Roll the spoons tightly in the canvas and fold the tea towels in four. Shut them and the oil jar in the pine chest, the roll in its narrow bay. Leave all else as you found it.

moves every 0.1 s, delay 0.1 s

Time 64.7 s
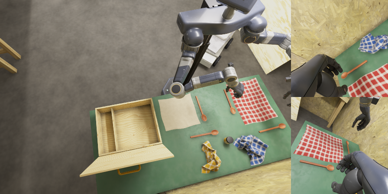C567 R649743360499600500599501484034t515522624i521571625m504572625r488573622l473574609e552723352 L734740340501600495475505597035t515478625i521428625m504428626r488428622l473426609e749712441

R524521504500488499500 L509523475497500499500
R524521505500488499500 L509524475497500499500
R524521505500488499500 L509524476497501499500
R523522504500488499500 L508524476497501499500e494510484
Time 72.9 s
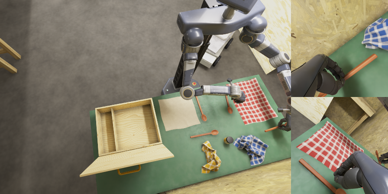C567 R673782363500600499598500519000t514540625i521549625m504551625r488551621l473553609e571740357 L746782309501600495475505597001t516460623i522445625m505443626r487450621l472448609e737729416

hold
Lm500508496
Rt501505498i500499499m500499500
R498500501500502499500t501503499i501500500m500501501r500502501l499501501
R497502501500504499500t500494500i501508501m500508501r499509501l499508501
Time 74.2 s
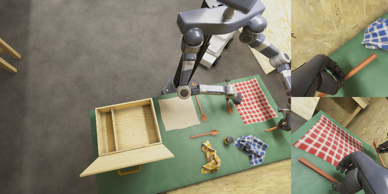C567 R670790363500600500600500504030t515524624i521569626m504569625r488570622l473572609e567746361 L746782309501600495475505597001t516460623i522445625m504443626r487450621l472448609e737729416

R499510501
R499510501
R499510500 Lt502491496i499505498m500500501r500501500
R499510501 Li499506498
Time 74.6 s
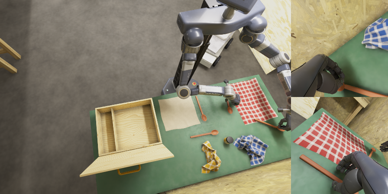C567 R670794363500600500600500504030t515525624i521569626m504569625r488570622l473572609e567748363 L746782309501600495475505597000t515457622i521449624m504449622r488451621l472448609e737729416

R499508501 Lt500502502i500501501m500499503r500499500
Li500502501m500501502
hold
Rt500502500i500498500m500498500r500498500l500499500 Lt501501500i499501499m500499500
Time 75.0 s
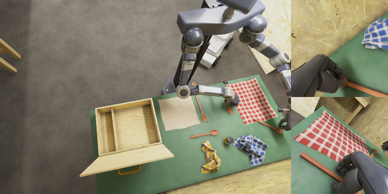C567 R670797363500600500600500504030t515525624i521569626m504569625r488570622l473572609e567748364 L746782309501600495475505597000t514459624i521448626m504449625r488450621l472448609e737729416

Rt500505500i500494500m500495500r500495500l500495500 Lt502493498i499505498m500501499
Rt500505500m500495500 Lt502488496i499507498m500503499
Rt500505500i500494500m500495500r500495500l500495500 Lt501497499i500503499m500501500
Rt500504500i500494500m500495500r500495500l500496500 Li500503499
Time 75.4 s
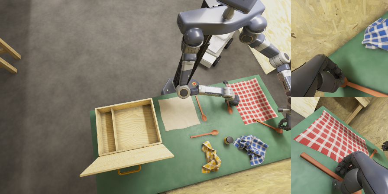C567 R670797363500600500600500504020t515529624i521564626m504565625r488565622l473567609e567748364 L746782309501600495475505597000t514457623i521449626m504449625r488450621l472448609e737729416

Rt500504500i500494500m500495500r500495500l499496500 Lt501498500
Rt500504500i500494500m500495500r500495500l499496500
Rt500504500i500494500m500495500r500495500l500496500
Rt500504500i500493500m500495500r500495500l500495500
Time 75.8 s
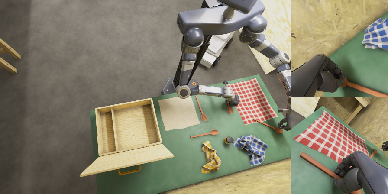C567 R670797363500600500600500504010t515533624i521558626m504559625r488559622l472562609e567748364 L746782309501600495475505597000t514458624i521449626m504449625r488450621l472448609e737729416

Rt500499500i500499499m500495500r500495500l500495500 Lm500501500
Rm500497500r500495500l500495500
Rt500507498i500494498m500499499r500493500l500492500 Lt501497499
Rt501511497i500492498
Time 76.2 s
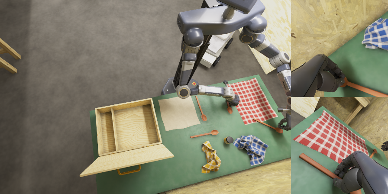C567 R670796363500600500600500504007t515533624i521555625m504555626r487552622l472555609e567748363 L746782309501600495475505597000t514458624i521449626m504449625r488450621l472448609e737729416

Ri500493499
Rt501506498m500499499
Rt500505499i499497499
Rt501506498i499497498m500499499
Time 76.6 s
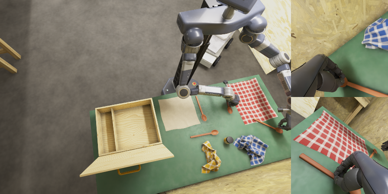C567 R670796363500600500600500504000t515539623i521550625m504554624r487549622l472551609e567748363 L746782309501600495475505597000t514458624i521449626m504449625r488450621l472448609e736729416

Rt501507498i499496498
Rt501508497
Rt501509497i500495498m500498500
Rt501510497i500494498
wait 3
R499494501
R499487501t501504498i500500499m500502500r500505500l499505501
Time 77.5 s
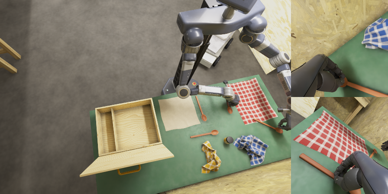C567 R670796363500600500600500504000t515540623i521550625m504554625r487549622l472551609e567748363 L746782309501600495475505597000t514458624i521449626m504449625r488450621l472448609e736729416

R500482500t500495500i500510501m500507500r500509500l499510501
R499483500t500489501i500513500m500509500r500512500l500513500
R499489502i500512501
Rm500504500r500508500l500507499
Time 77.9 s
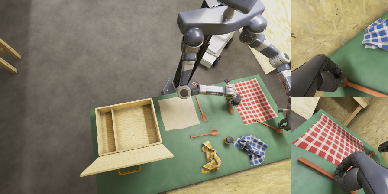C567 R670789363500600500600500504012t515534624i521560625m504562625r487558622l472561610e567746362 L746782309501600495475505597000t514458624i521449626m504449625r488450621l472448609e737729416

Rl500504500
hold
hold
Rt500496501i499506501m500497498
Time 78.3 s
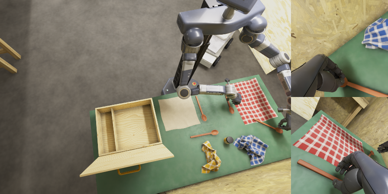C567 R670789363500600500600500504020t515529624i521564626m504564625r487564622l472567609e567746362 L746782309501600495475505597000t514458624i521449626m504449625r488450621l472448609e737729416

Rt500483502i498520502m501485486r501489493l501495498
Rt500469501i496533500m502480468r502475473l505480488
Rt500465498i495533497m502486460r502477457l508471468
Rt500474497i496522496m501494465r501489458l506478459
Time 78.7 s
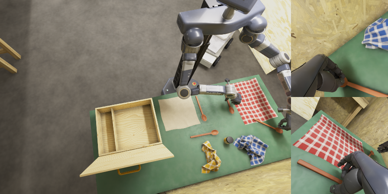C567 R670789363500600500600500504053t515502626i517596627m506544594r489541595l478546596e567746362 L746782309501600495475505597000t514458624i521449626m504449625r488450621l472448609e737729416

Rm500500482l501493468
Rm500499492r500501488l499502484
Rl500501495
Rr500500497l501499497
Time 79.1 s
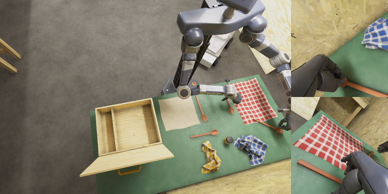C567 R670789363500600500600500504070t515488623i515604624m506544575r490540569l478539564e567746362 L746782309501600495475505597000t514458624i521449626m504449625r488450621l472448609e737729416

Rm500500499r500500498l501499497 Lt501503501i500495502m500502499
Lt500519503i501476504m501511484r502508492l503503498
Lt499534503i497458501m502513465r503516472l508514485
Lt501540500i497459498m502505456r502513455l509517465
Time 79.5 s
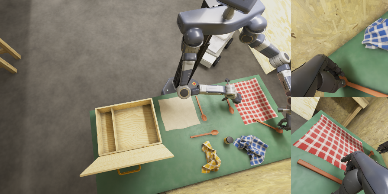C567 R670789363500600500600500504070t515488623i515604624m506543574r490540566l479538561e567746362 L746782309501600495475505597008t515468626i522434629m505457616r489455616l474450608e737729416

Rl500501499 Lt501536496i495474496m501496467r501503458l503510458
Lt501524496i496481495m500495484r500494473l499498469
Lm500498495l499497486
Lm500499498l500499496
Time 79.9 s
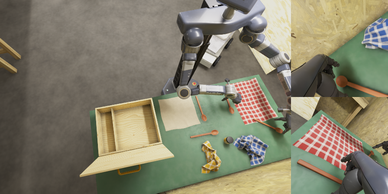C567 R670789363500600500600500504070t515488623i515604624m506543574r490540566l479539560e567746362 L746782309501600495475505597068t515511623i516399625m506457575r490460567l479461563e737729416

Ll500500498
hold
hold
Rt500506502i499497501 L498500501500502500500t500494502i500502501l500500499
R499500500t500515501i499489501 L498500502500504500500t500485501i499511501
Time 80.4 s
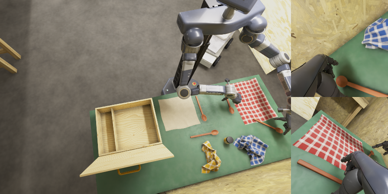C567 R670789363500600500600500504070t515488623i515604624m506543574r490540566l479539560e567746362 L746782309501600495475505597071t515512623i515396624m506456574r490460566l478461561e737729416

Rt500515500i500488501 L497501502500505500500t500485500i499512501
R498500500i500489497 L497502502500507500500t500490498i500512496
R498501501t500507494i500490490 L496503502501508499500t500493494i500510490
Rt501510487i501487482 L496503502501508499500t500490487i501512482
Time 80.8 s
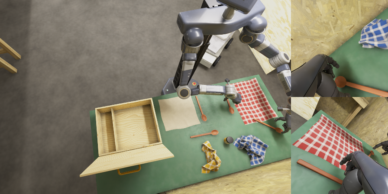C567 R670789363500600500600500504047t515504624i515589624m506543574r490540566l479539560e567746362 L745784310501600495484505599047t515496623i515412624m506456574r490460566l478461560e736730416

R499501501t501511484i501489485 L496503502500508500500t501489484i501510486
Rt501509488i502490492 L496502503500508500500t501490488i501510492
R499501500t501511494i502490499 L497502503501508500500t501489494i501510499
Rt501510498i501495500 L497503502501508500500t501490498i501505500
